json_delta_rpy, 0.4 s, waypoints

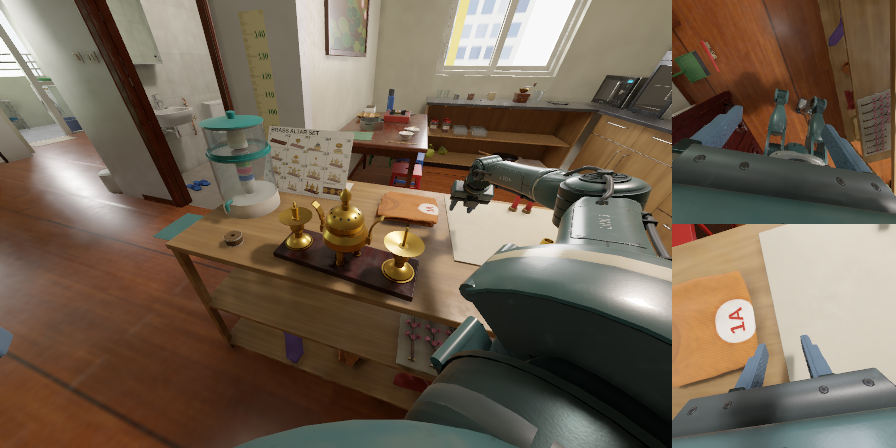R 372 -810 97, 27 -38 -89, -82 -58 0, 46. L 314 160 356, 0 0 -100, 0 -100 0, 110. Base. Head -37 36. Camera 99 -53 518, 65 -49 -59, -60 -80 0

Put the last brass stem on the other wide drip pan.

{"right": {"position": {"x": -3.9, "y": -8.4, "z": -3.0}, "rotation": {"roll": -0.2, "pitch": -0.6, "yaw": 0.3}}, "left": {"position": {"x": 0.0, "y": 0.3, "z": -0.1}}, "base": {"forward": -0.1, "left": -0.2, "turn_left": 0.0}, "head": {"pan": 0.1, "tilt": 0.0}}
